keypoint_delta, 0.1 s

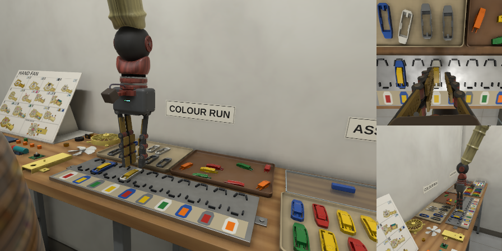R -127 209 514, 1 100 0, 93 -1 -36, 25. Base. Camera 267, 1 22 98, 100 -4 0

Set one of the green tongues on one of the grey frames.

R540495512497499494501500506 B500500500
